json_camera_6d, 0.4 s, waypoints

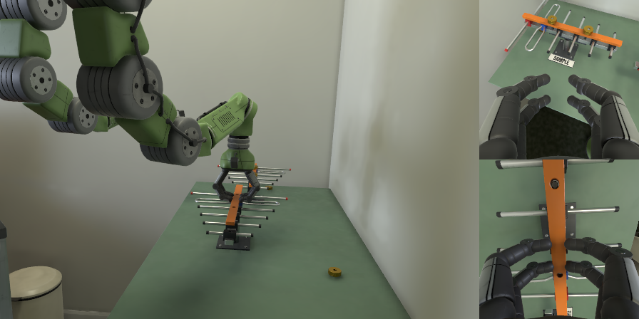R -10 116 1068, -4 99 16, -100 -6 8, 15, tips 18 -16 129, 18 15 129, -18 15 130, -18 -16 130. L -176 -21 1381, 65 68 35, 29 20 -94, 26, tips 18 21 147, 18 -21 147, -18 -21 147, -18 21 146. Base. Camera 444, 4 -98 -20
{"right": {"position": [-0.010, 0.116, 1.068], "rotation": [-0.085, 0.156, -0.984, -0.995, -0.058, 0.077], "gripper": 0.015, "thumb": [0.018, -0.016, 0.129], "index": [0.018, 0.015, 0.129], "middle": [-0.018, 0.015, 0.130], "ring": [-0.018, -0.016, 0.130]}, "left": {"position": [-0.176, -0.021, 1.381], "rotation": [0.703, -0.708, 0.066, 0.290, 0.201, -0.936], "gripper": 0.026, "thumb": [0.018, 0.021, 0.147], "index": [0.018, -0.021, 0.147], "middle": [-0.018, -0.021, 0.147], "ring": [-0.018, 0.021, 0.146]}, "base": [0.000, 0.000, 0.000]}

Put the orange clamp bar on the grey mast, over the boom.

{"right": {"position": [-0.010, 0.133, 1.072], "rotation": [-0.086, 0.155, -0.984, -0.995, -0.058, 0.078], "gripper": 0.001, "thumb": [0.018, -0.011, 0.127], "index": [0.018, 0.005, 0.124], "middle": [-0.018, 0.005, 0.126], "ring": [-0.018, -0.003, 0.124]}, "left": {"position": [-0.175, -0.020, 1.381], "rotation": [0.704, -0.707, 0.066, 0.290, 0.202, -0.936], "gripper": 0.026, "thumb": [0.018, 0.021, 0.147], "index": [0.018, -0.021, 0.147], "middle": [-0.018, -0.021, 0.146], "ring": [-0.018, 0.021, 0.146]}, "base": [0.000, 0.000, 0.000]}
